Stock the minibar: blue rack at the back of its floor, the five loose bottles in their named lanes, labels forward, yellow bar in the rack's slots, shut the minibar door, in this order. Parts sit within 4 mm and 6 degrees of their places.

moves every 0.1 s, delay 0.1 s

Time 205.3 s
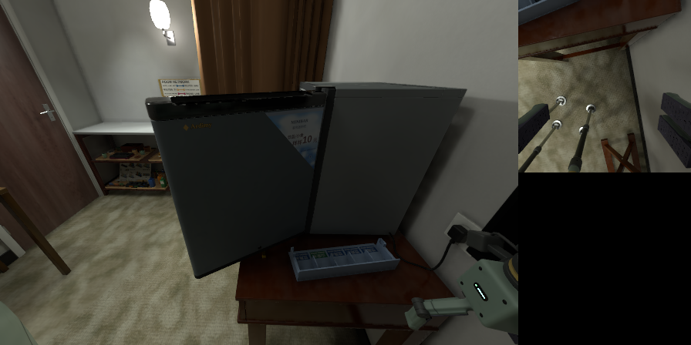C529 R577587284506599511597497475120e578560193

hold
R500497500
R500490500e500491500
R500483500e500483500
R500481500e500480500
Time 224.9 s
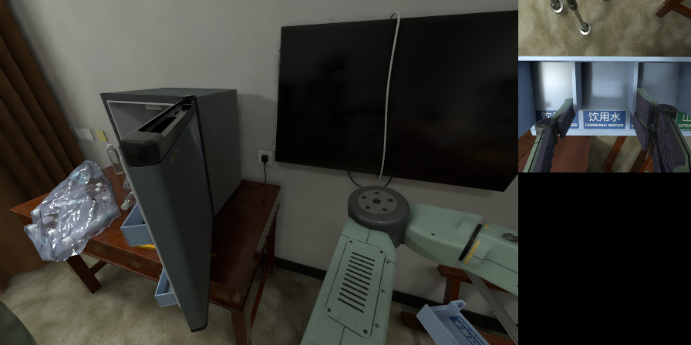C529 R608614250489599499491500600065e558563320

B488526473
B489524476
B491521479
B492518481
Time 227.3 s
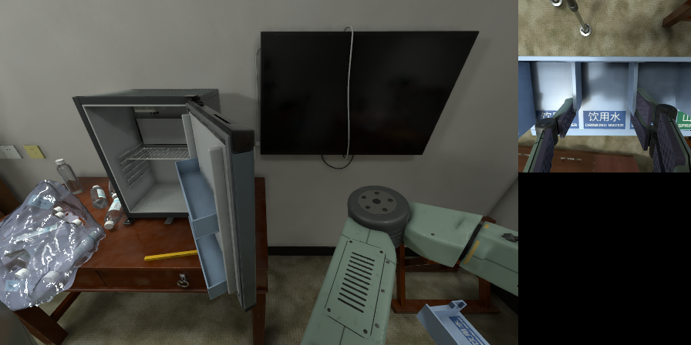C529 R608614250489599499491500600065e556563318

B449543469
B449544469
B448545468
R499499501 B447546467
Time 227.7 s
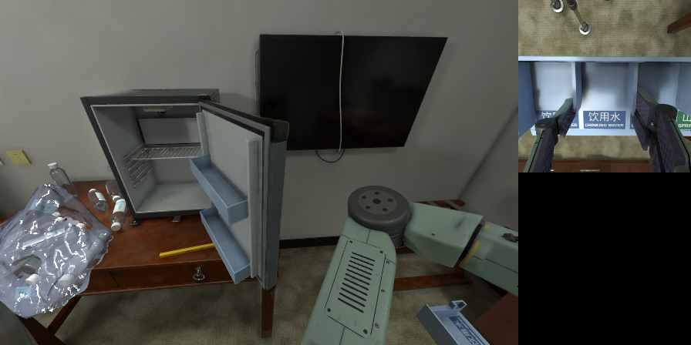C529 R608614250489599499491500600065e556563317

B448545468
B448545468
B449544469
B450543469
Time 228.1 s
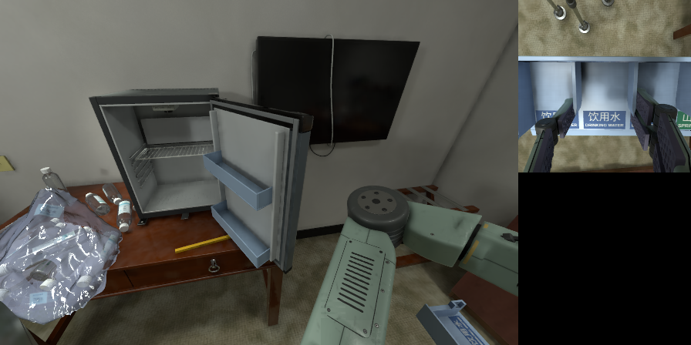C529 R608614250489599499491500600065e558563320

B451542469
B452541470
B455539473
B457537474
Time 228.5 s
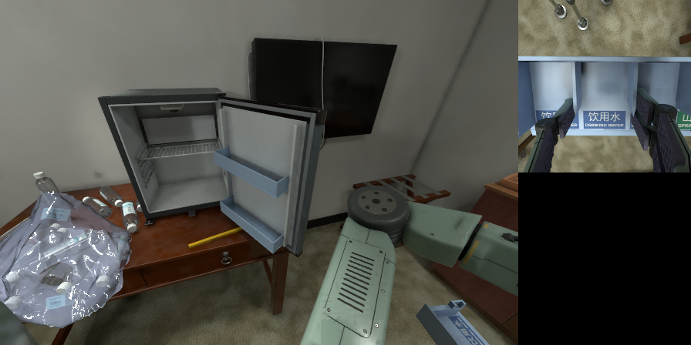C529 R608614250490599499491500600065e556563318

B459535475
B463531477
B466529479
B469526481
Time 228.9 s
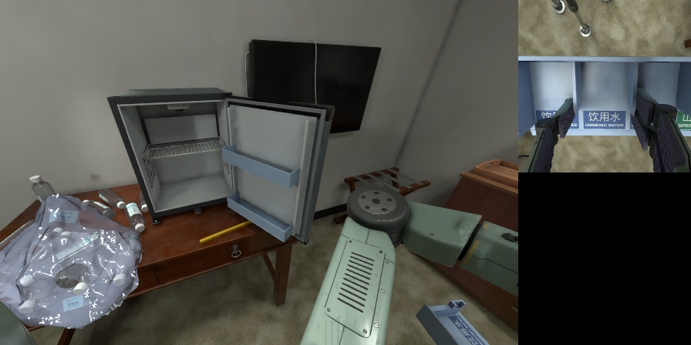C529 R608614250489599499491500600065e556563319

B473522484
B477519486
B481516489
B485513491
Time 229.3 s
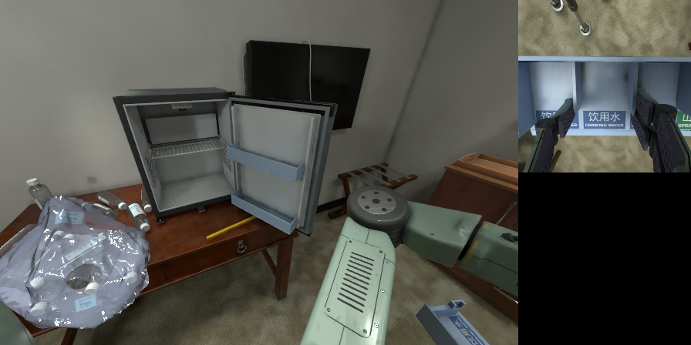C529 R608614250490599499491500600065e558563320

B490508494
B495504496
B498502500
B500504503
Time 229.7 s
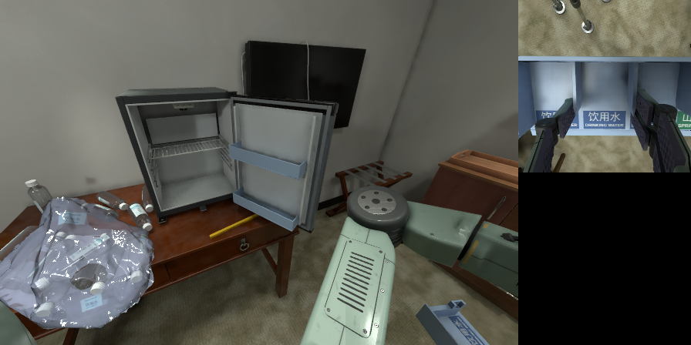C529 R608614250490599499491500600065e558563320

B500509508
B500514512
B500519517
B500524521
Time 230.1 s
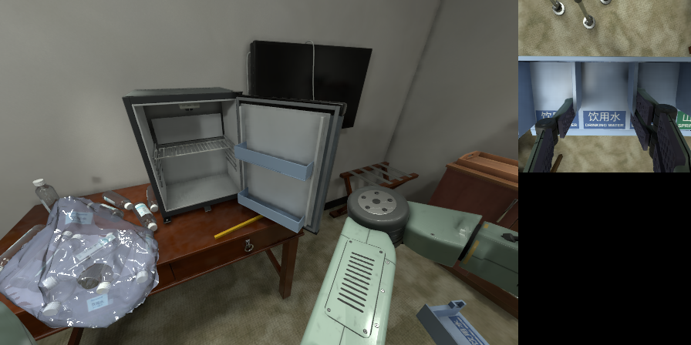C529 R608614250489599499491500600065e556563321

B500529525
B500532528
B499535531
B499538533
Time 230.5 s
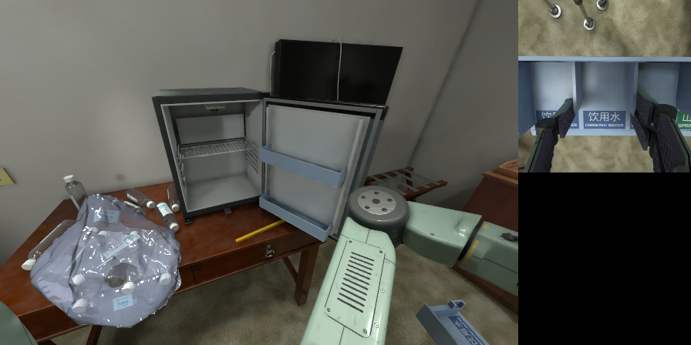C529 R608614250489599499491500600065e558563320

B499540535
B499542537
B499543538
B499543538
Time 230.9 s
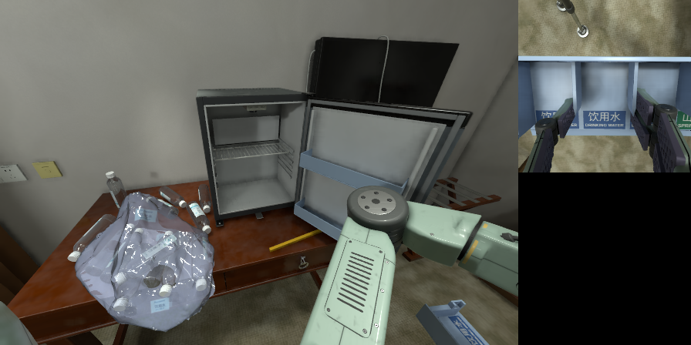C529 R608614250489599499491500600065e558563320

B499541537
B500539534
B500538533
B499536532
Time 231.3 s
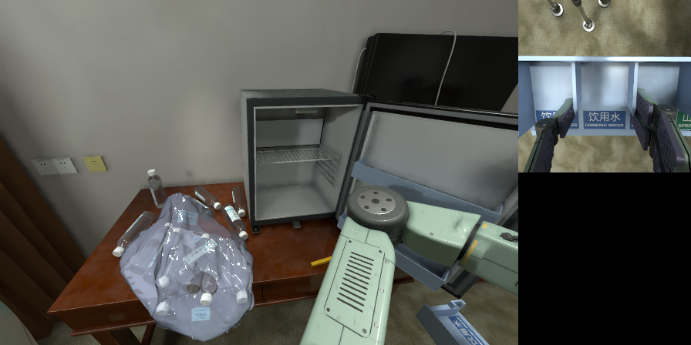C529 R608614250489599499491500600065e554564322

B499533529
B500530526
B500525523
B500521519
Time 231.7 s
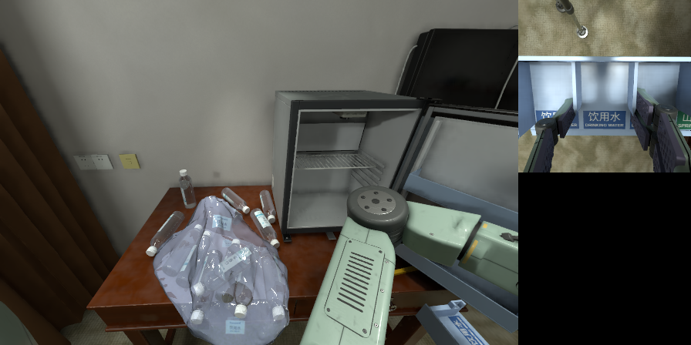C529 R608614250490599499491500600065e558564320

B500517515
B500511510
B500506505
hold
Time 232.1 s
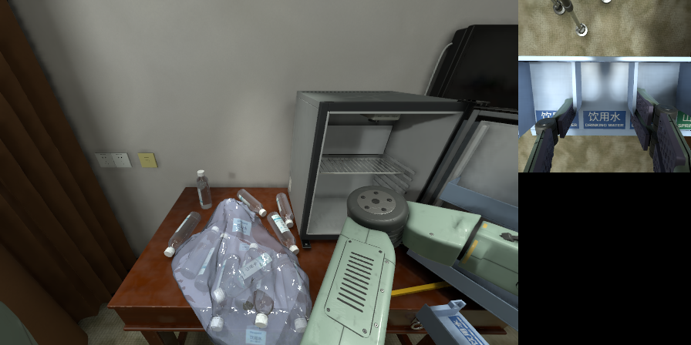C529 R608614250490599499491500600065e558564320

hold
hold
hold
R500499500
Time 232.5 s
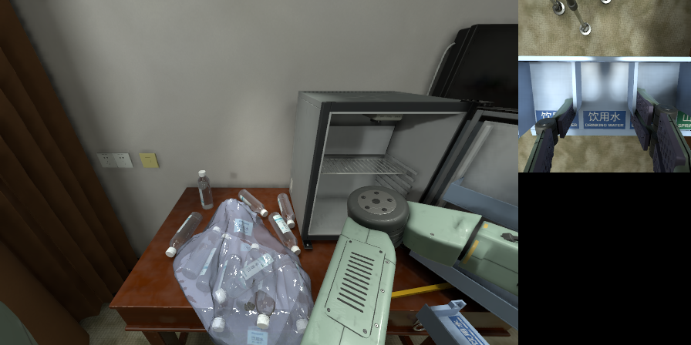C529 R608614250489599499491500600065e558563320

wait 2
R498499508501503500500
R495498518501508500500
R490496534501514501500
R486495549501518501500e461494518
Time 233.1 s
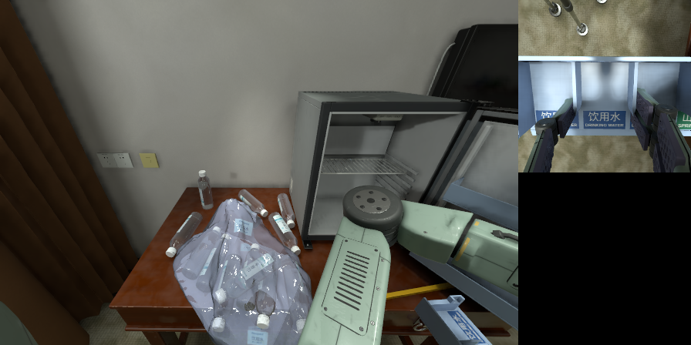C529 R607614253490599500497500600065e555564322

R482494558501520501500e450491520
R480493561502521501500e446487516
R479493560502522501500e447492513
R479494559501522501500e447490508
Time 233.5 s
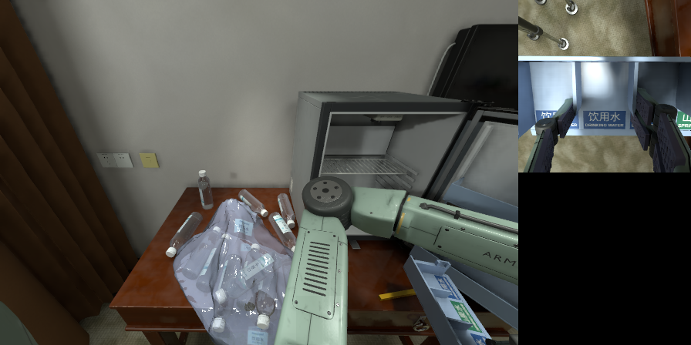C529 R599612281490599504531499595065e530562331

R478495562501523500500e447495506
R477496562502524500500e449497503
R478497560502525501500e454497500
R479498560502526501500e461503499
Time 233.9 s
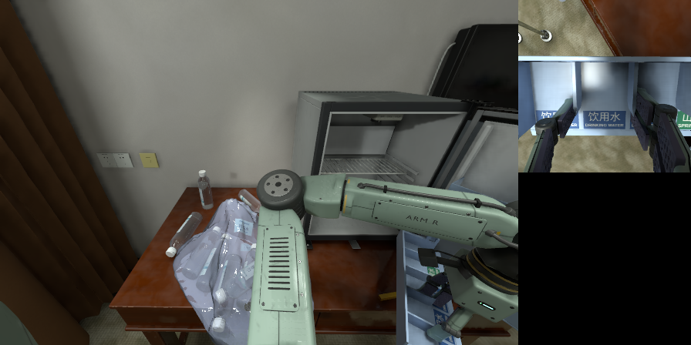C529 R590610304492599507559499580065e512561333

R480498559501527501500e462501497
R481498558501528501500e466499495
R483498556501528500500e473506497
R487499553501527500500e481513500
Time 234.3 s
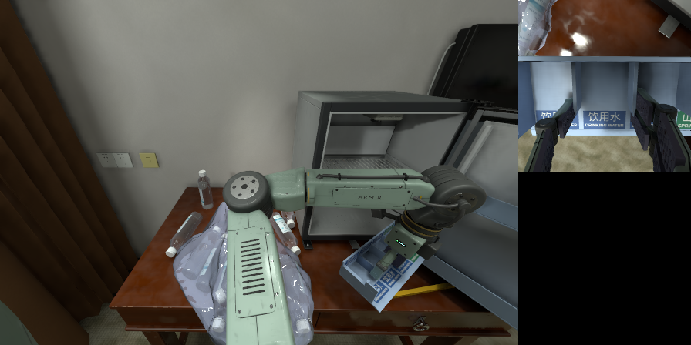C529 R581609330494599510587500549065e496562332

R490500552501527500500e489513501
R494501545501525500500e493510501
R497501533501519500500e497507501
R499500519501511499500e498503500
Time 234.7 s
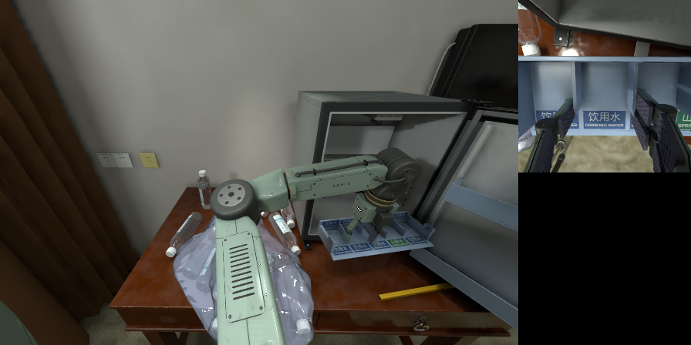C529 R576610354498599510600501507065e490568332

R501499508501506499500
hold
R501499500
hold
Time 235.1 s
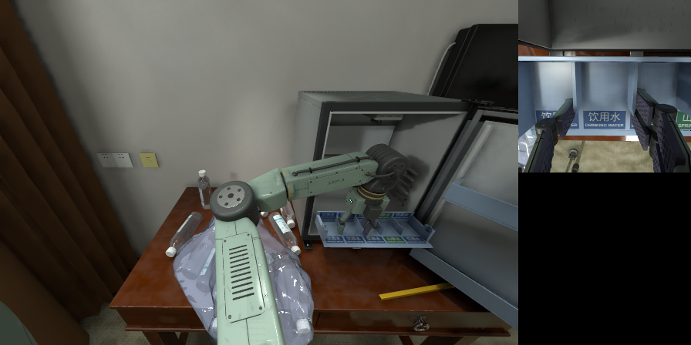C529 R576610358499599511600501500065e490568332

R501500501499500499500
R502500508
R502501517
R503505527
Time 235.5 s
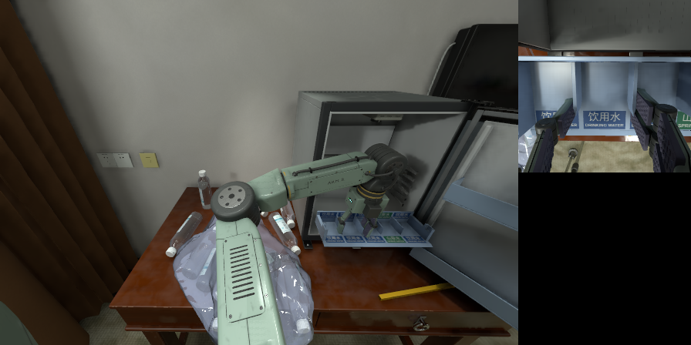C529 R576610359500599510600500500065e491569333

R504509535e510505503
R503517535e511508504
R502524531e509512504
R502529527e508514504
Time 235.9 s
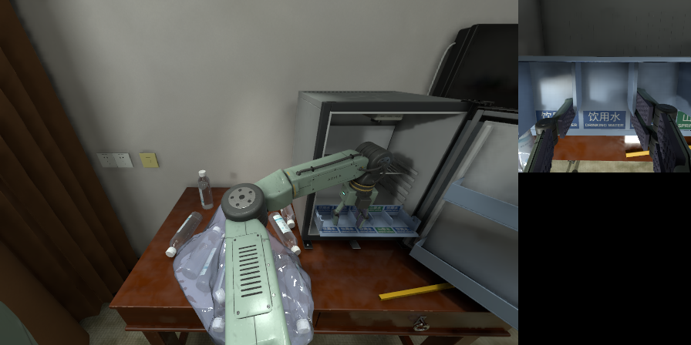C529 R578615372500600509600501500065e495571334

R502529522e506514503
R501525518
R501519513
R501511507
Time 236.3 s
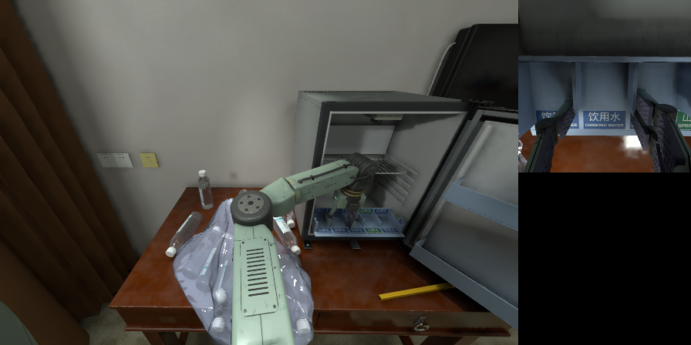C529 R578628384500600510600500500065e499579336

R501505502
hold
R500502500500500500510
R500502500500500500507
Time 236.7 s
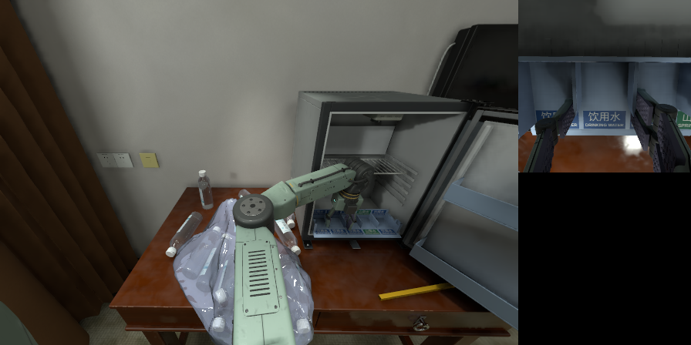C529 R579630385500599510600500500066e500579336

hold
R500500500
R500500500501500500500
R500499501505500500500
